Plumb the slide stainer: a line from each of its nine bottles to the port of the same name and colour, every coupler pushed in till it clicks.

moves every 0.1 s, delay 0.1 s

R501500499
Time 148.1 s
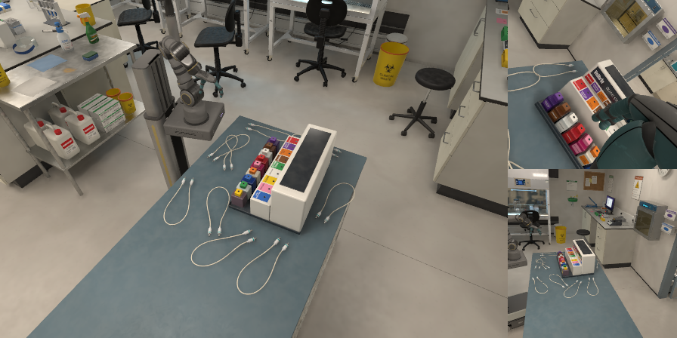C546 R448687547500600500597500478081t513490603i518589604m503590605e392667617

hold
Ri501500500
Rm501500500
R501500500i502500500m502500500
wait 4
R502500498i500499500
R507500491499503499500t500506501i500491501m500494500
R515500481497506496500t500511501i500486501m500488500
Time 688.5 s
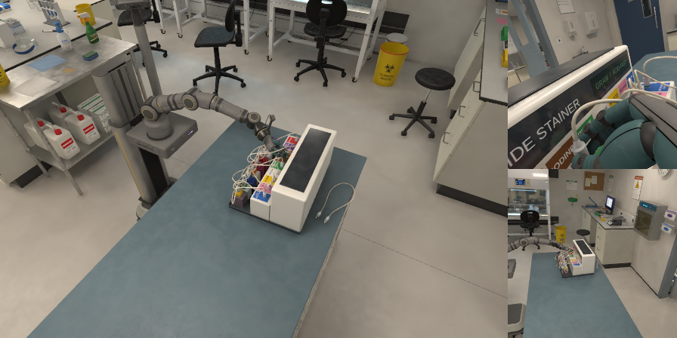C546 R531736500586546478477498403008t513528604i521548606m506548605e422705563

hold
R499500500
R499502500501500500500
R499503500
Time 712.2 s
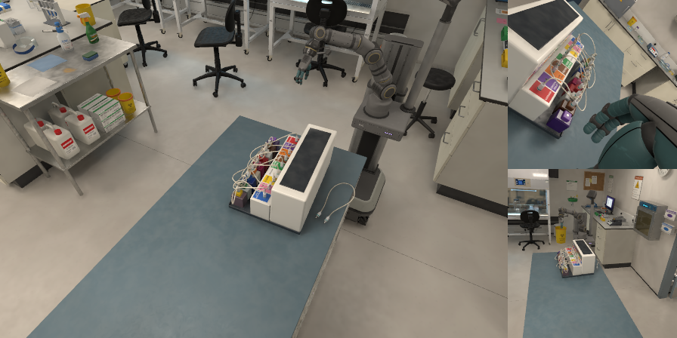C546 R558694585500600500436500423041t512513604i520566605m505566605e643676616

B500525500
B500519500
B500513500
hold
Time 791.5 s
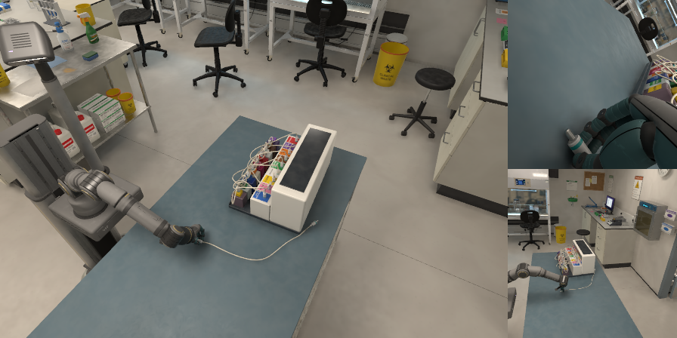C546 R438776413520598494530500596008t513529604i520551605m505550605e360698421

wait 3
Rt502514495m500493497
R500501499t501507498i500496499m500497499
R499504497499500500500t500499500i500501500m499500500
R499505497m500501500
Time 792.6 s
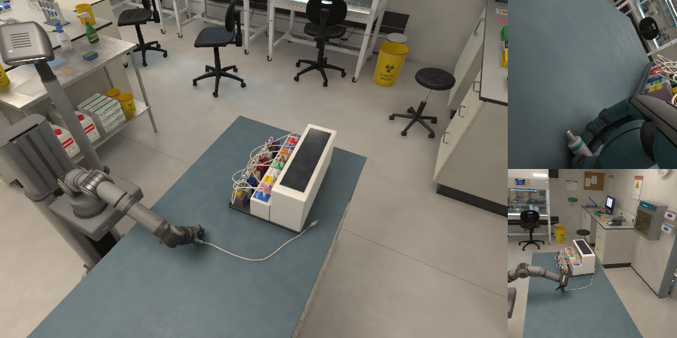C546 R438776413520598493530500596013t512527604i519552605m505552605e360698421

Rt500489500i501515500m500510500
Ri501517500
Ri502517501
Rt501498500i502515501
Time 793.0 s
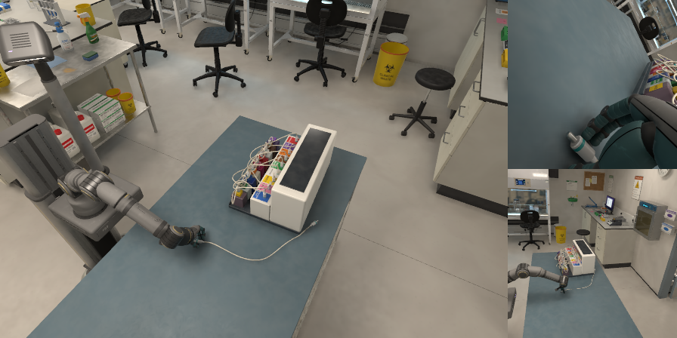C546 R438777412520598493530501596028t512518605i519556604m505561605e360698421

Ri502514501
hold
R500504501
R500503501i502509501
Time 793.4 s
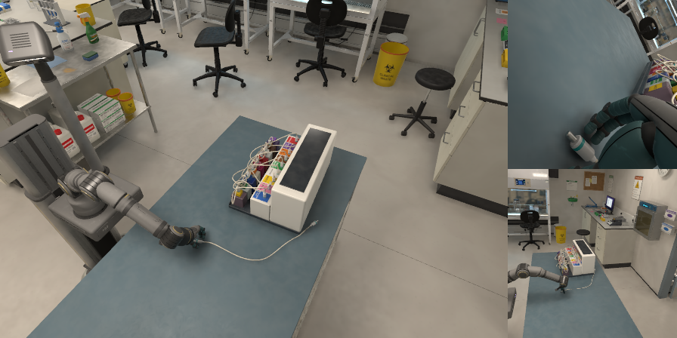C546 R438777412520598494530500595037t513515604i520566604m505563605e360698420

R500501501i502508502
R500492501i502507502
R500481501i502504501
R501466501i501500500
R500454500i499492500
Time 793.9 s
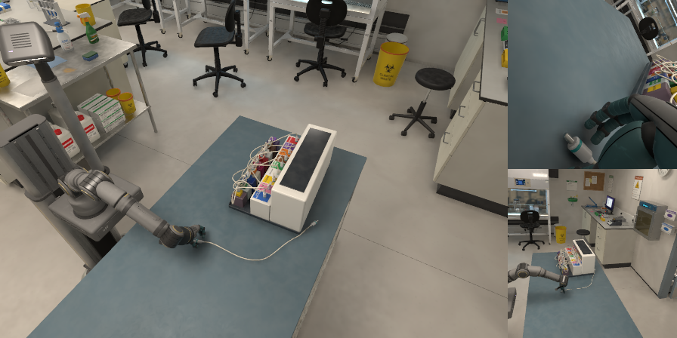C546 R438776412519598494530500596041t513515604i521573606m505563605e360697421

R500454500i498492499
R500461499i499493499
R500474499
hold
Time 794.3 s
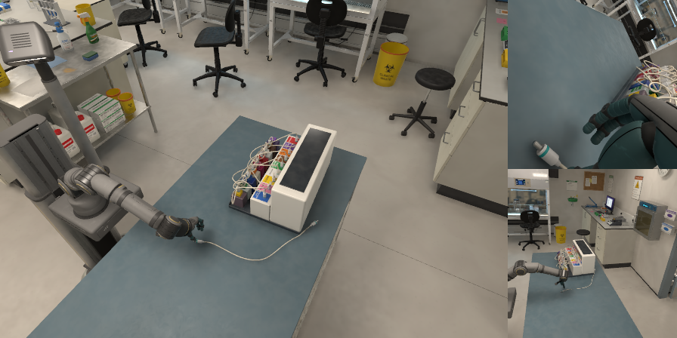C546 R438761412520598493530501596037t513515604i520565605m505563605e357692423

hold
hold
hold
R506500499500503498500t500498500i500502500m500502500
R514500498499508496500
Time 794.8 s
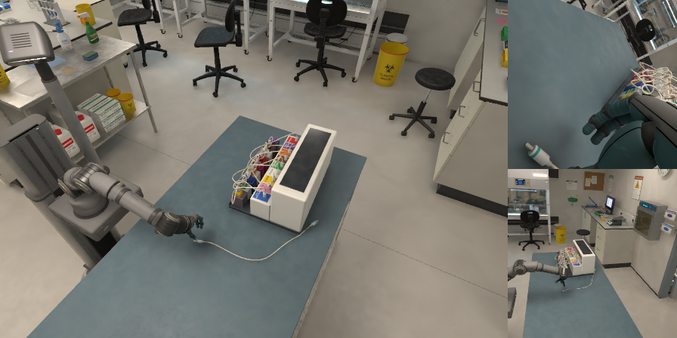C546 R438758412519598493530501596036t513515604i520564605m505563605e357692423

R527499495499516492500
R538497493499524489500
R546495490500530486500
R548492488500534484500
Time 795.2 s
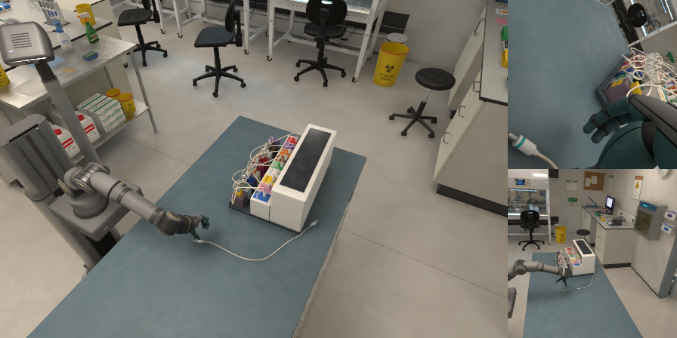C546 R444758411523597490539500592040t513513604i520566605m505565605e358692424

R547489486502536483500
R543486484503537483500
R539484481504537484500
R534483480505536484500
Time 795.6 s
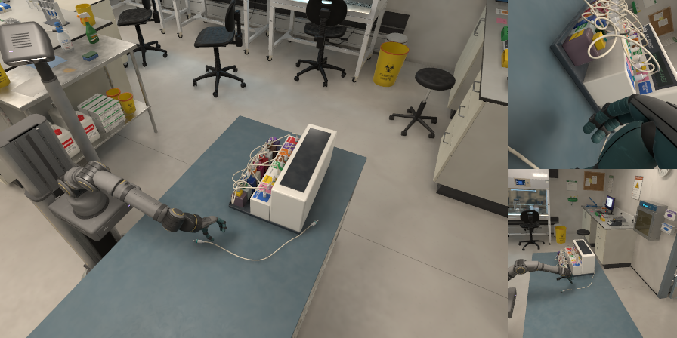C546 R459755408533592480568491572040t513513604i520566605m505565605e359692426

R529482479506536484500
R523482477507536485500
R518483477509537485500
R513484477510537486500
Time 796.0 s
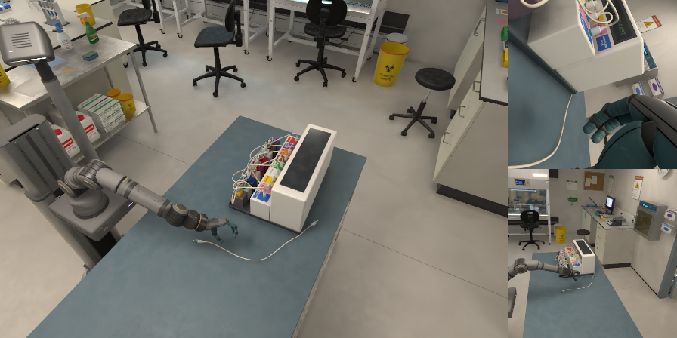C546 R470750401539587471588474539040t513513604i520566605m505565605e360691428

R508486478510536487500
R503488480509533488500
R500491483508529490500
R497492485508525491500
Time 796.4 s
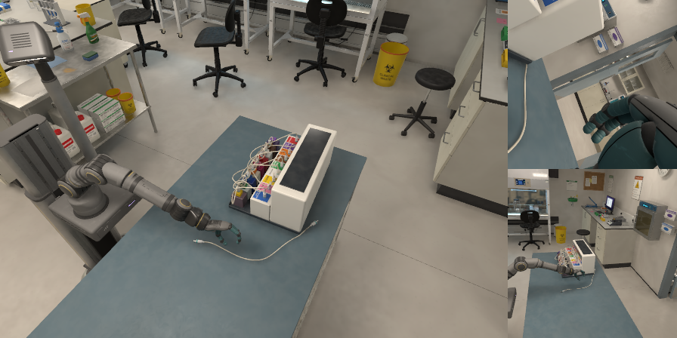C546 R474746394539585465591459499040t513513604i520566605m505565605e363691435

R496492488507523492500e512504533
R493493490508522493500e505501518
R489496491509525494500
R485500491512529494500
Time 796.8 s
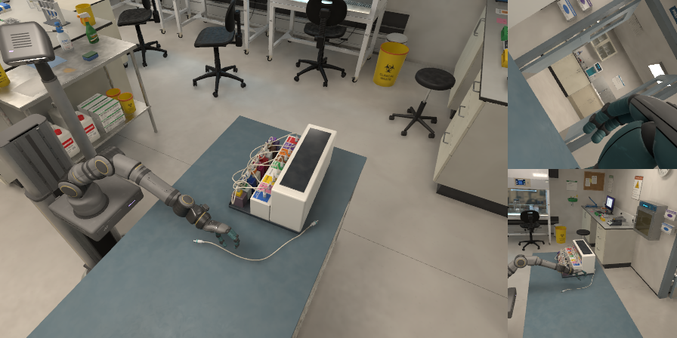C546 R474743389537585462582451471040t513513604i520566605m505565605e366692445

R480503493513532494500
R477506496515534494500
R473509501515535494500
R470511505516536495500
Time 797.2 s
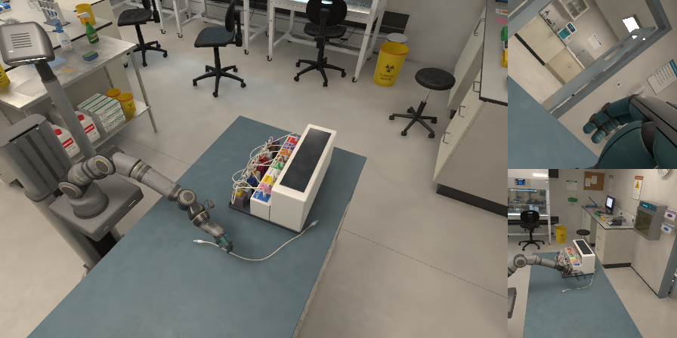C546 R468743386530588463561452437040t513513604i520566605m505565605e366691445

R468513511517536497500
R465515517518536499500
R464517524519535501500
R462518531519534502500
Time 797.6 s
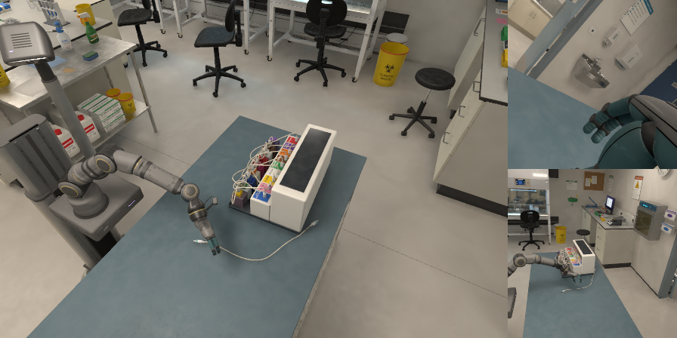C546 R458748389521593469529464411040t513513604i520566605m505565605e366691447

R461518539520534504500e501500508
R462518545520533506500e502502509
R465520545519529507500
R471522541517524507500
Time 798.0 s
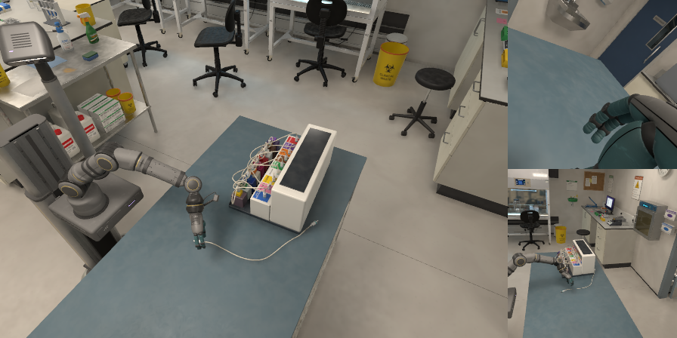C546 R445754401509598484494485401040t513513604i520566605m505565605e366690449

R479521529512516505500
R487518518508510503500
R494512508
hold
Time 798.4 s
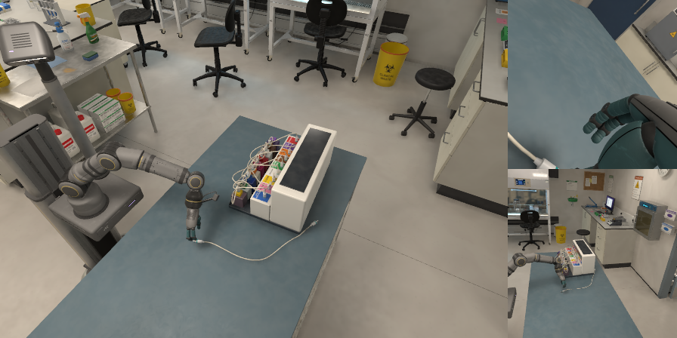C546 R438760412501600498474498404040t513513604i520566605m505565605e367691450

hold
hold
hold
R501504498500497501500t500505500i500495500m500495500
R502509498500494501500
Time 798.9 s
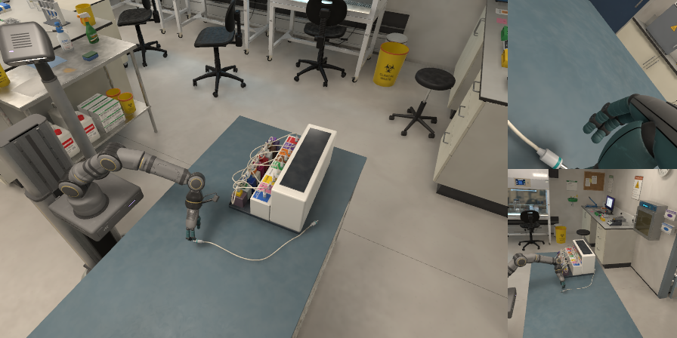C546 R437762414501600500471500404040t513513604i520566605m505565605e367692450

R505517497500490501500t500505500i500495500m500495500
R506522496500488500500t500505500i500496500m500495500
R506525496500489500500t500504500i500496500m500496500
R504524497500492500500t500504500i500496500
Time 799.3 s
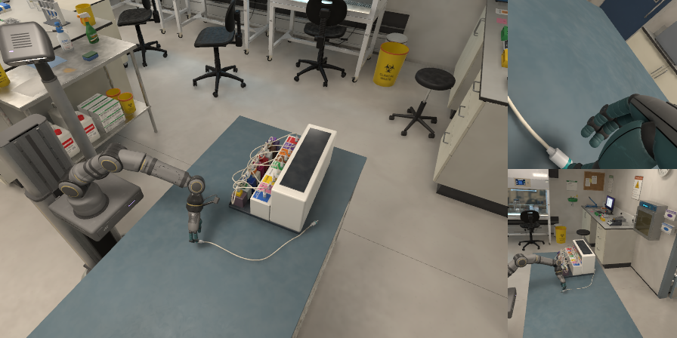C546 R438766413500600500479500402029t513518605i520560605m505559605e368693450

R502522498500495500500t500504499i499498500m500498499
R500519499t500501500i500499500m500499500
R500516499t500504499i500499499m500498499
R499512500t500509498i499496499m500495499
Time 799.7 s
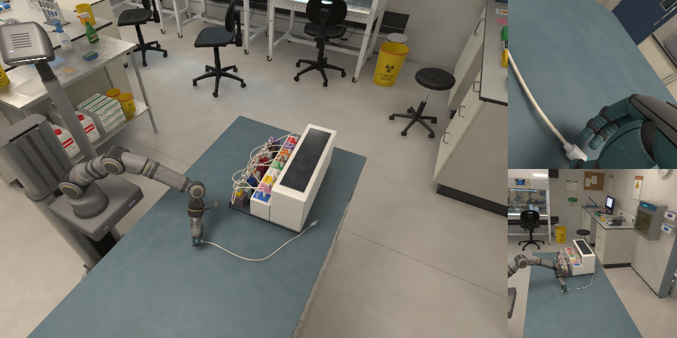C546 R439775412499600500487500401021t513523604i520556605m505556605e369695449

R500507500t500501500i500499500m500499500
Rt500505499i500497500m500498500
Rt500495501i500502501m500503501
Rt500495501i500502501
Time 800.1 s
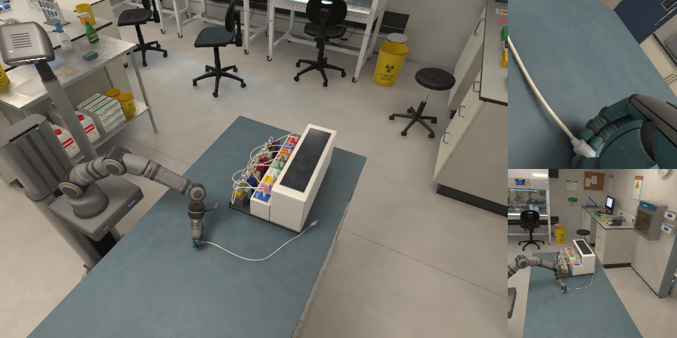C546 R439777412500600500487500401013t513528603i520554605m505553605e370696449

Ri500503501
hold
Rt500504500i500496500m500495500
R499501499
Ri500495500m500495500
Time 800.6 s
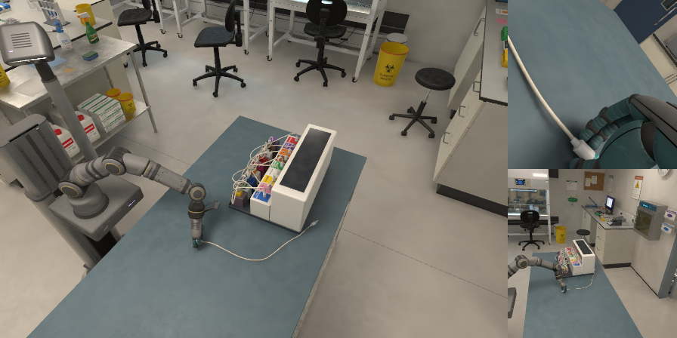C546 R439777413500600500487500401019t513524604i520555605m505555605e370696449

Rt500504500i500495500m500495500
Rt500499500i500495500m501500500
Rt499500500i500499500m500499500
R500502500t500507498i499497498m500497498
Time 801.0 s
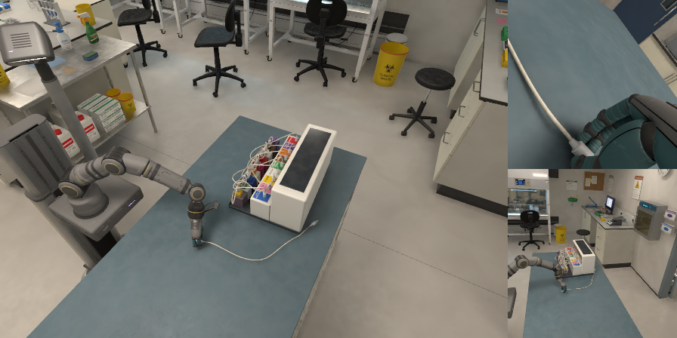C546 R439777412500600500487500401012t513526605i520550606m505550606e370696449

Rt501514496i499494498m499494497
Rt502517494i499493497m500492496
Rm500493497
Ri499493497
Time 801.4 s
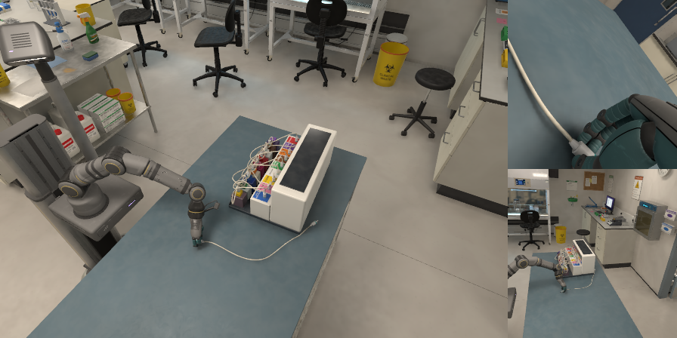C546 R439777413500600500487500401009t513528604i520549605m505550605e370696449

Rt502515495
hold
hold
R500496499t503524490i498488496m499488495
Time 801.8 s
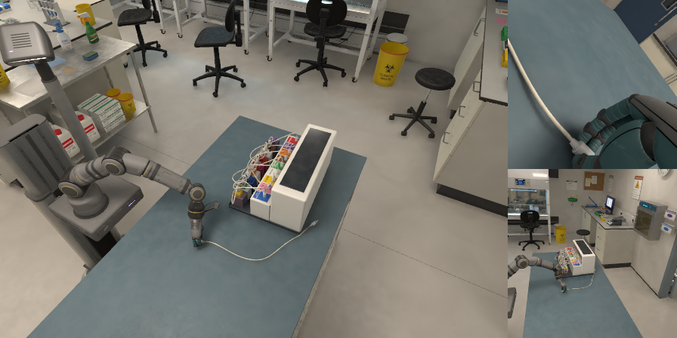C546 R439777412500600500487500401009t513528604i520549605m506550605e370696449

R500491498499500500500t505534481i496482493m498483491
R501483494498498500500t505535480i496482492m498482490
R503479487496495499500t506536479i495482491m497481490
R507480475492490499500e496494501
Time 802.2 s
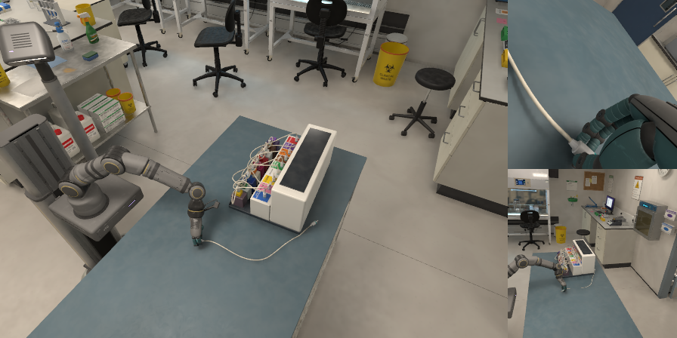C546 R439774412500600499488499401007t513529604i521548605m507549605e369695449

R510486463488486498500
R513491453484483498500
R515495448482480498500t505533482i493487495
R515497445481479498500t505533481i492487494
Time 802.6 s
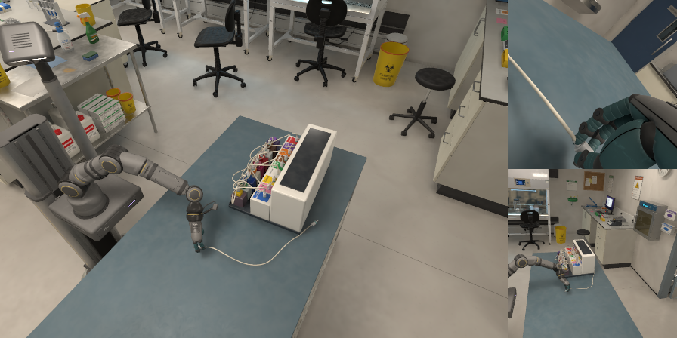C546 R443769400503599486502486401004t512531603i524544604m506550606e368694449

R516498444481478497500t506535480i492486494m497478488
R515499444482479497500t506536479i492485493
R515499445482479496500
R515499449484480495500i493482491m497476487e511518498
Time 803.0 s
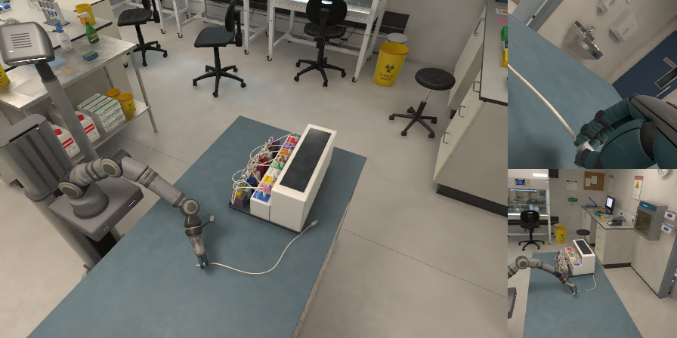C546 R448769382510594468524466409003t511533603i521545605m506551607e370696446

R515500453485481494500
R514500459488484494500
R513501463489486494500i496486492m496472483
R511498469491488494500
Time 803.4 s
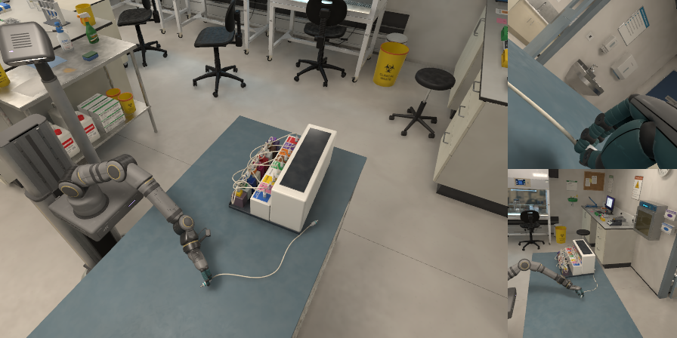C546 R453768366523587456539451422000t508536602i519539603m507554609e373702446

R510498473492489495500
R508498476493490495500
R508500476494490496500
R509503474493490495500
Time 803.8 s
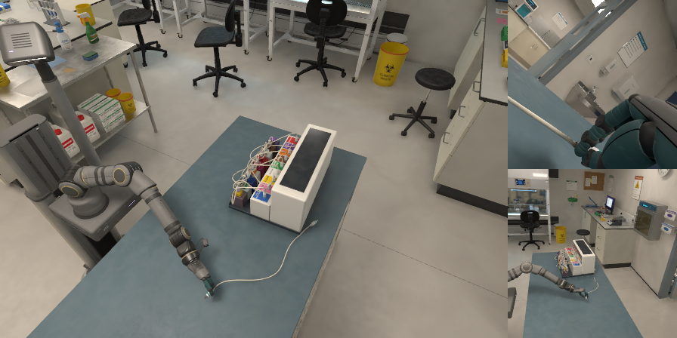C546 R457768357533581452545442432000t507536602i518536602m507555609e376710445

R511503472493489495500t510527486i498493496m496474486
R511502470492488494500t509523490i499495498m496476488
R511501470492488494500t510526486i498494496m496474486
R509500474493490495500t510530483i497492496m495472485
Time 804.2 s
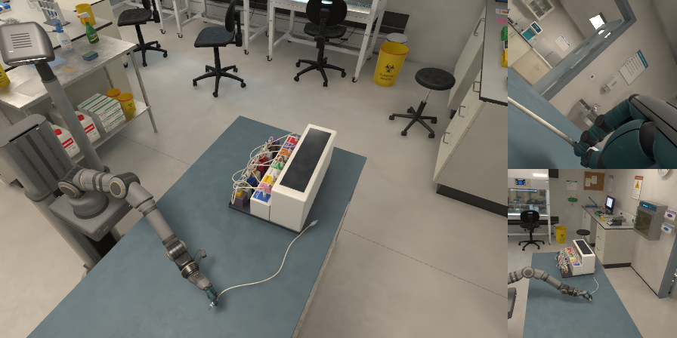C546 R460769349543576451549435442000t507535603i519536602m509555609e375714435

R507499480495492496500t510534479i496491495m494470483
R504499488497495497500
Ri496490494
hold
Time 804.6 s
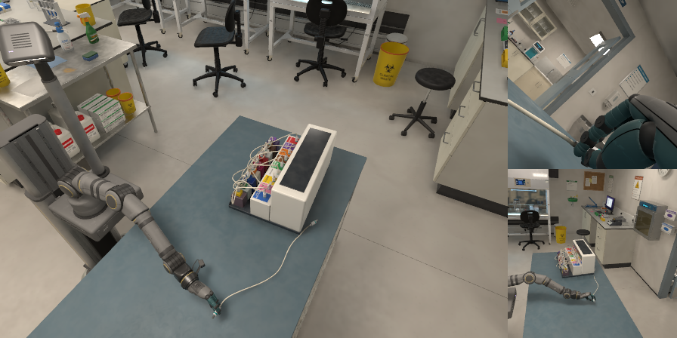C546 R463769342550571451551430450000t507536602i518536602m508555609e372720425

hold
hold
hold
Rt508528482m496467481
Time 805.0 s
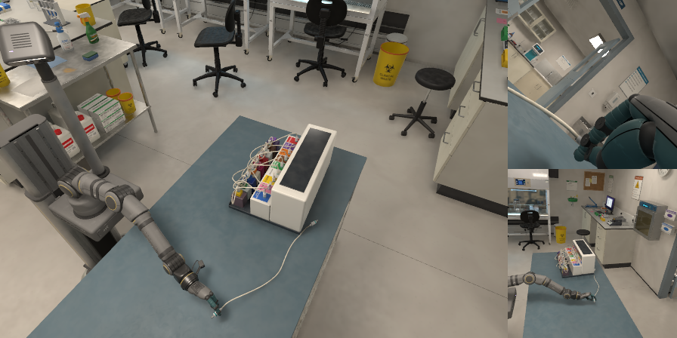C546 R463769342551570451550429451000t509541601i517531600m507557611e372721425

hold
hold
R498500498
R497500496
R496499494
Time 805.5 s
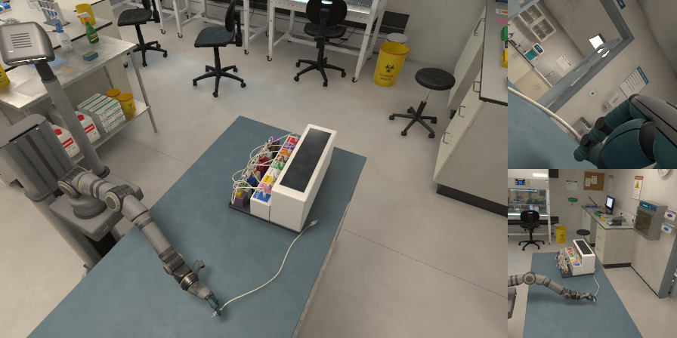C546 R463769342551570451550429451000t510541601i517531600m507557611e372721425

R496499493
R496499492
R495500492
R495500493
